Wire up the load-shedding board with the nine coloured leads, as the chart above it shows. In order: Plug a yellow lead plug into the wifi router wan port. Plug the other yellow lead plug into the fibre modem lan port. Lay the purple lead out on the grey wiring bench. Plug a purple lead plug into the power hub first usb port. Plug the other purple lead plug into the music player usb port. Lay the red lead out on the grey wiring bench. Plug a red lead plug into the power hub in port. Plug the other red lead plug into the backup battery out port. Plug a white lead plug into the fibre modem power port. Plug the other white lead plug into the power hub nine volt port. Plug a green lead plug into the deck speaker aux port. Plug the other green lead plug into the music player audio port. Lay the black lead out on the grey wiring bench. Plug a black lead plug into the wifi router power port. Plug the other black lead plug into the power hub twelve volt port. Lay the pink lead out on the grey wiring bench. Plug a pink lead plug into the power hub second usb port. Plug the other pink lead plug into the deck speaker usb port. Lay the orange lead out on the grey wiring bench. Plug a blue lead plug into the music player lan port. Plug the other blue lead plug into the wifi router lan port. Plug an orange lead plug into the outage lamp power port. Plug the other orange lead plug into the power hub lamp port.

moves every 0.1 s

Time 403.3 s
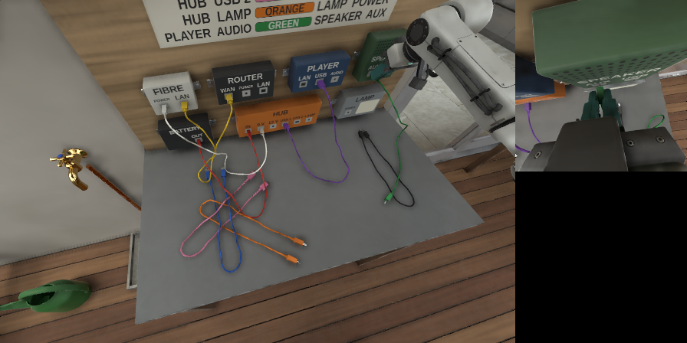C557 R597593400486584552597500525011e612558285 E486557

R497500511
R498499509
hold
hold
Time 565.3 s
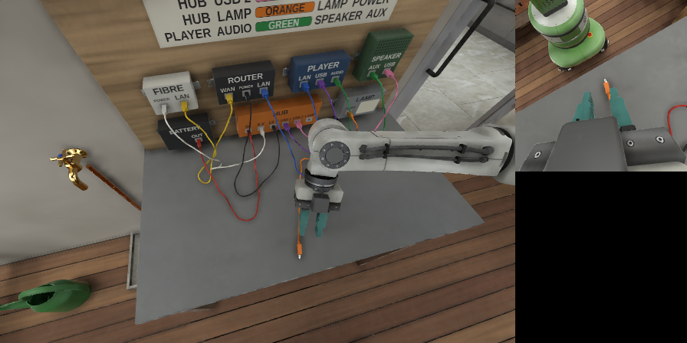C557 R535626285496584446400500507029e615551285 E486557

R489521485500491500500
R495513494500496500500
hold
R500500500
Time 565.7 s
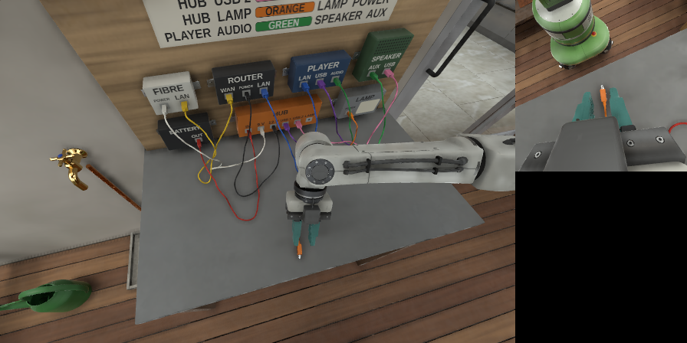C557 R533631283499584445400500502029e610555287 E486557

hold
hold
R500510500500501500497
R501520500
R501526499500501500500
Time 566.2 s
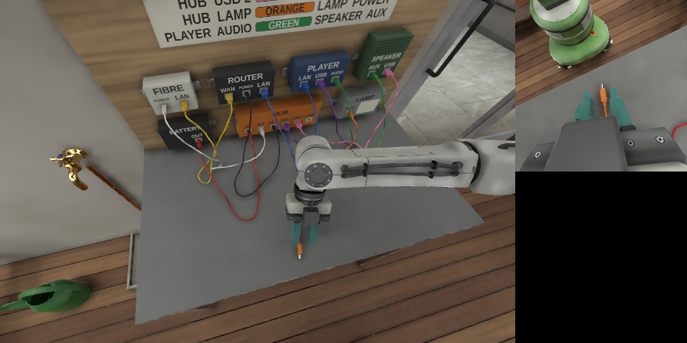C557 R533634283499584445400500502029e610558286 E486557

R500527499501502500500
R500524499
R501519500e496507499
R500510500
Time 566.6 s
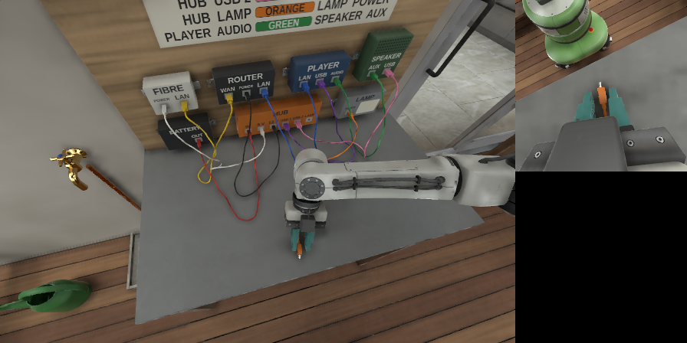C557 R533645282498584446400500504026e608563285 E486557

R500503500
hold
R500500500500500500474
R500500500
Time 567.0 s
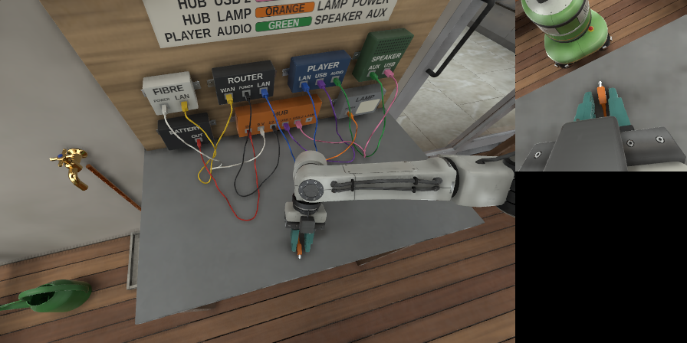C557 R533646283498584446400500504026e608563285 E486557

hold
hold
hold
hold
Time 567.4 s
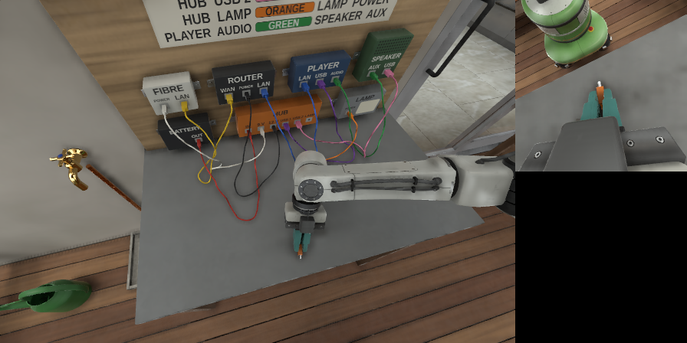C557 R533646283498584446400500504011e608563285 E486557

hold
hold
R501484502
R502469506500503500500
R506463514500512500500
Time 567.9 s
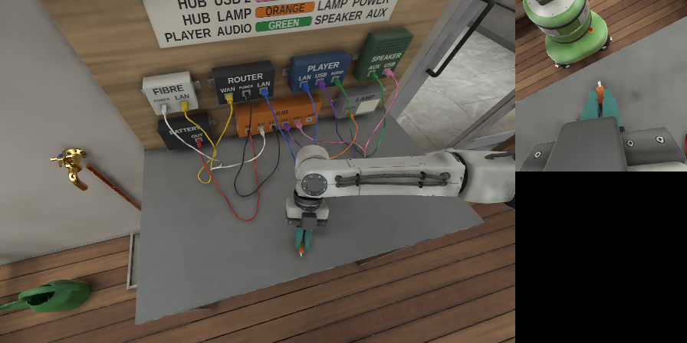C557 R534640284497584446400500506011e610560285 E486557

R508465520499521500500
R510471525499525500500
R511478527499526500500e523489484
R511485528500527500500e520492484
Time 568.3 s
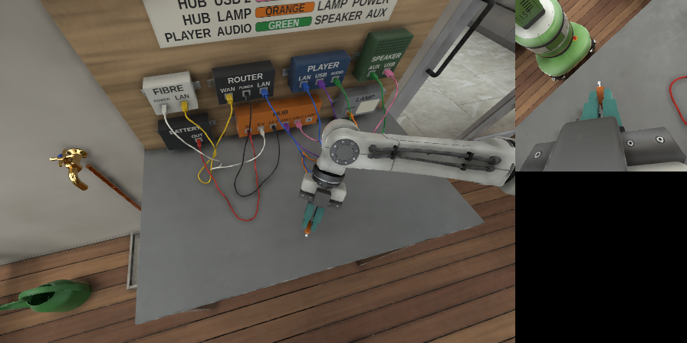C557 R538628293479584449408500538011e620554279 E486557

R511488528500527501500e519495483
R510492527500526501500
R511493527500526500500
R510495526500527500500
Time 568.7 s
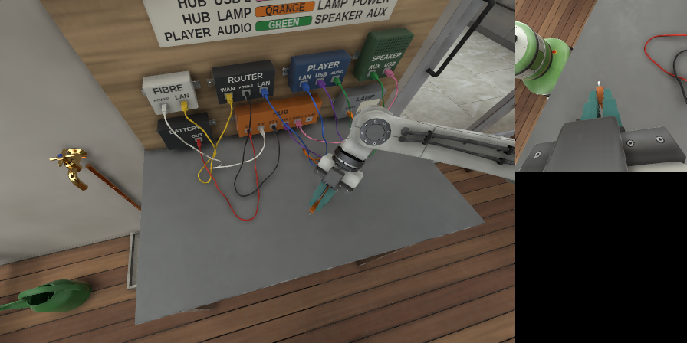C557 R542623305461584461429500570011e627553272 E486557

R510496526500527500500
R510498525500526500500e511501484
R510498525500526500500e510501485
R510499524500526500500e509503484
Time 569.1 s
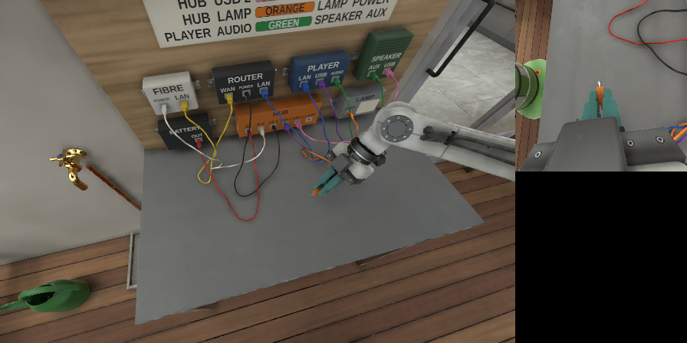C557 R546622316449583478461500592011e631554265 E486557

R510499524500527500500e508505484
R510499524500527500500e507504486
R509499524501526500500e506505487
R508499525501526500500e504507488
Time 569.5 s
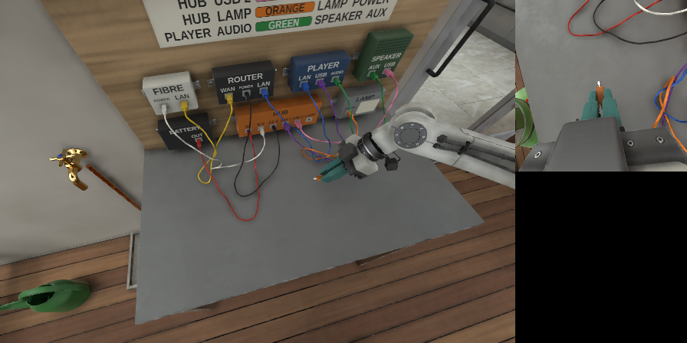C557 R551622326445584499499500600011e634556259 E486557

R508500525501527501500e502509489
R509500525500527501500
R508499525500526500500
R507499526500526500500
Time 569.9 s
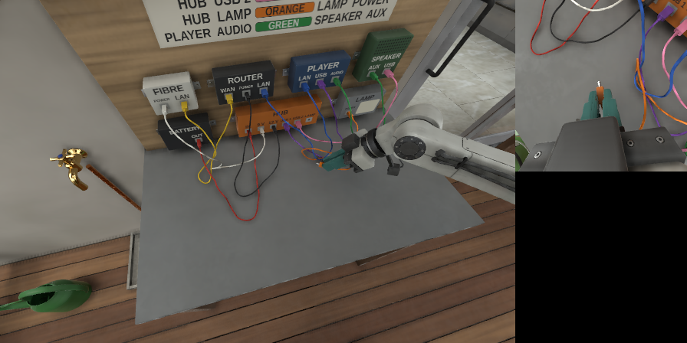C557 R554622337448583520537501593011e634560256 E486557

R508499527501527500500
R508499528501527500500
R507499529500527500500
R506500531500527500500
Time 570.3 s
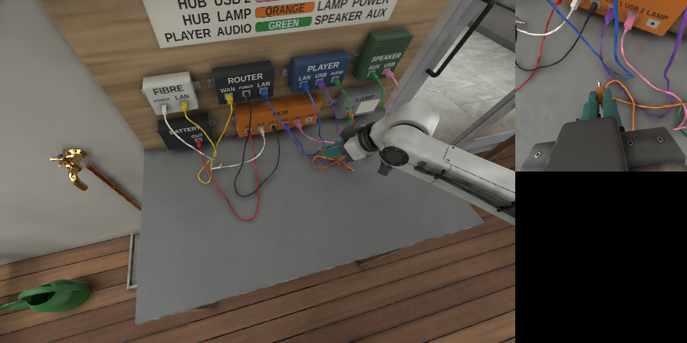C557 R557622347458583536566500575011e630568256 E486557

R505500532501527499500
R503500535501527499500
R500500537500526500500e473514523
R496501542500523500500e471507531
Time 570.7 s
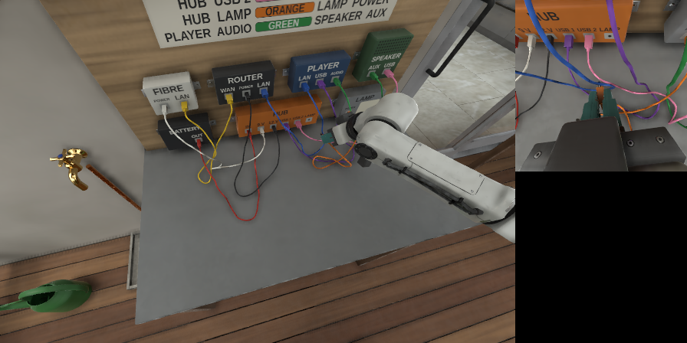C557 R559622363477583551591501541011e620576262 E486557

R492503545500518499500e468501536
R489509545501511499500e468498535
R490516541
R493521529
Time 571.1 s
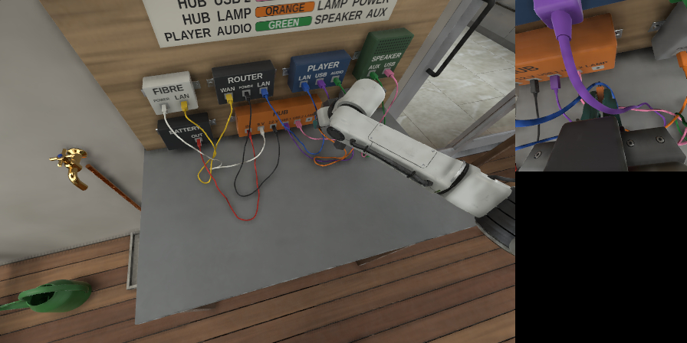C557 R556625381487583554597500524011e608575276 E486557

R495521516
R498514506
R499506502
R500501500
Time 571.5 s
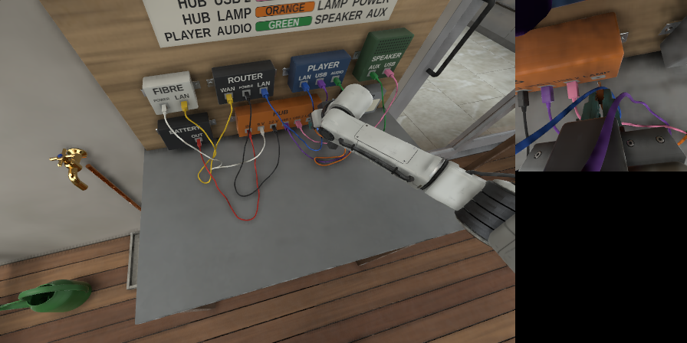C557 R554631386487583555597500524011e603577279 E486557

hold
hold
R499500503
R498499506
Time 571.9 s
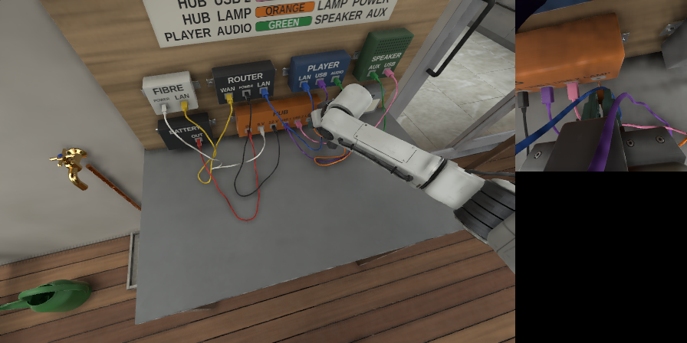C557 R554632386487583555597500524011e603577279 E486557

R498499507
R499499506
R498499506
R498499508
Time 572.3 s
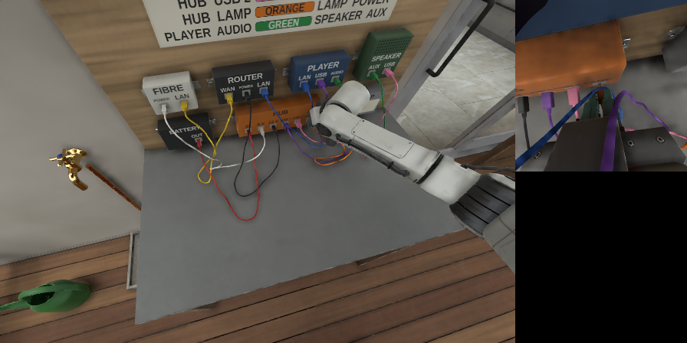C557 R554631388487583554597500524011e601576281 E486557

R498500509
R497500510
R497500511
R497500510
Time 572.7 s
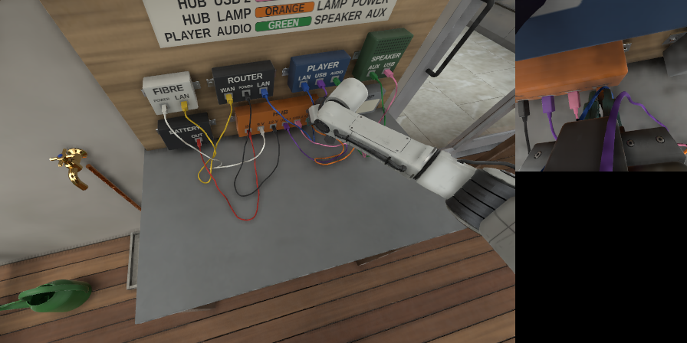C557 R553631390487584553597500524011e599575283 E486557

hold
hold
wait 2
R499500505e501499500
R500500500
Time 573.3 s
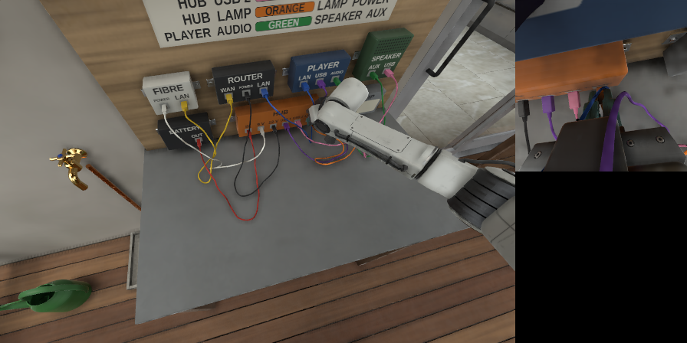C557 R553631390487584553597500524011e600574283 E486557

R500500499
hold
hold
R500499500500500501515
hold
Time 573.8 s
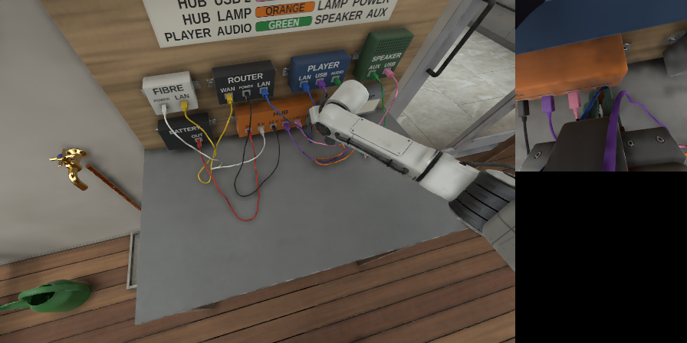C557 R553631390487583555597500524011e601575282 E486557

hold
hold
hold
hold
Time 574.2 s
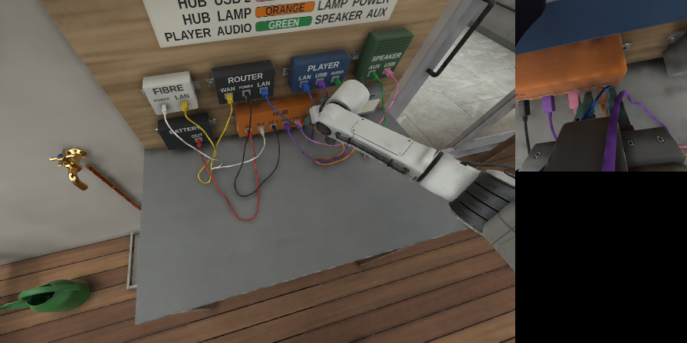C557 R553631390486583555597500524026e601575282 E486557

hold
hold
R502488489500500500540
R505476477500500500540
R509470465500500500540
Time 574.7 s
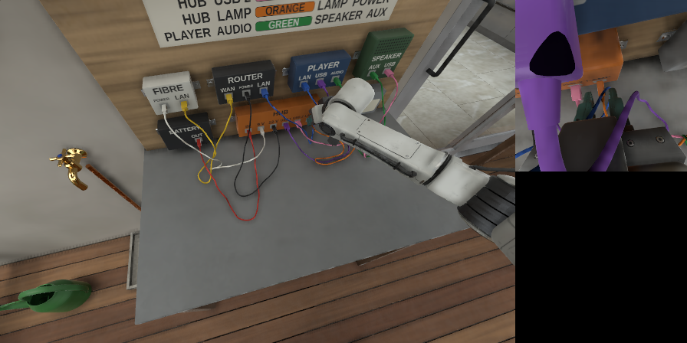C557 R554626385486583555597500524026e605575279 E486557

R512472458499500500540e532500472
R517475454499500500540e533500468
R524478455499500499540e532500465
R533479463499499499540e531497466
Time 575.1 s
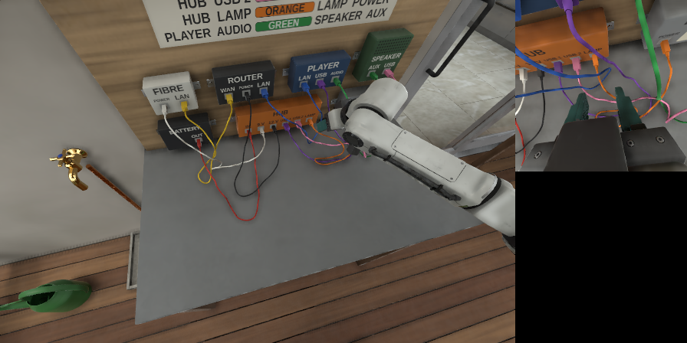C557 R560617369487583555597500524045e618576265 E486557

R542477472499499500540e531490468
R547476479498500500535e530484471
R548476483e527481474
R548477487e524481476
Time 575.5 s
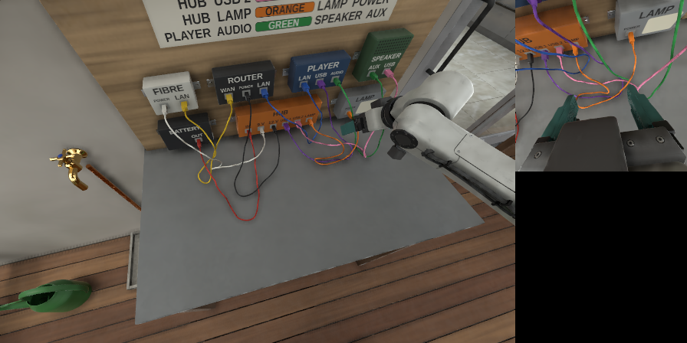C557 R580606357487583554597500524086e630571253 E486557

R546478490e521481479
R537481493
R528486495
R515492497
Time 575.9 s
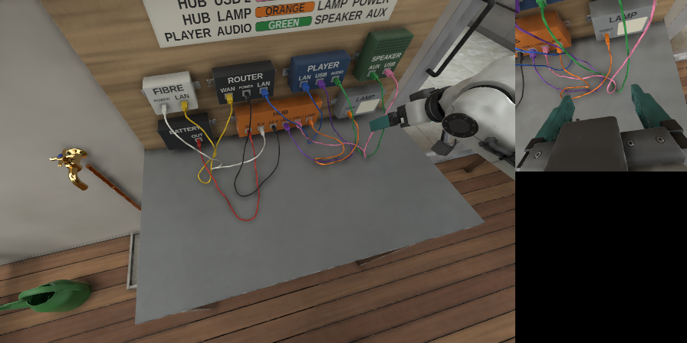C557 R595598354487584553597500524094e637564245 E486557

hold
R500500500
hold
hold
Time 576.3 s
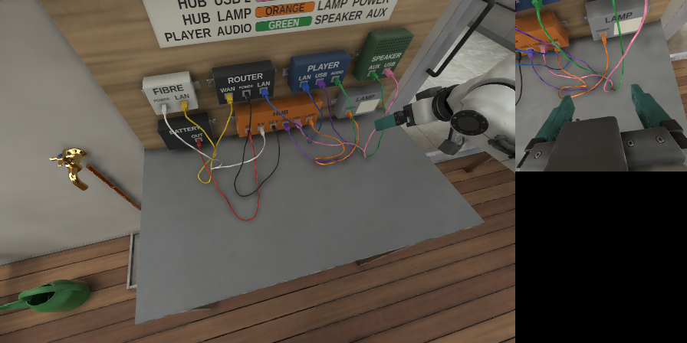C557 R597598354487584553597500524094e637564245 E486557

hold
hold
hold
hold
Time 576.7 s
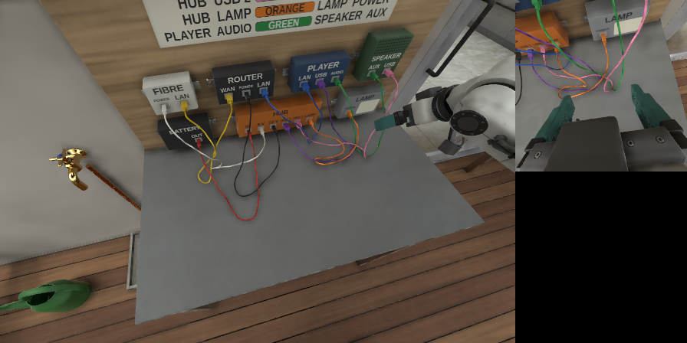C557 R597598354487584553597500524094e637564245 E486557

done
